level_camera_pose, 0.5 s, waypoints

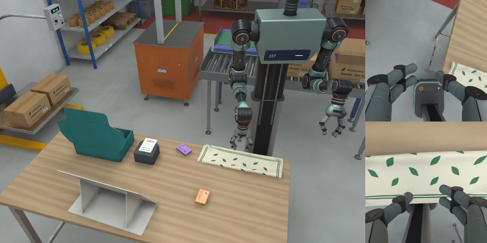R 284 1192 1256, 0 100 0, -95 0 31, 44, tips 0 -31 146, 12 30 146, -12 30 147. L 697 1008 1152, -15 91 -38, -99 -14 6, 31, tips 0 25 145, 12 -23 147, -12 -23 147. Base. Camera 1297, -2 62 78, 100 4 0
R571798564500600500405500531044t500500500i500500500m500500500 L674752538485591462401486506031t500500500i500500500m500500500 B500500500

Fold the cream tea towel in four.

R571820564500600500405500531048t500498500i500502500m500502500 Lm500499499
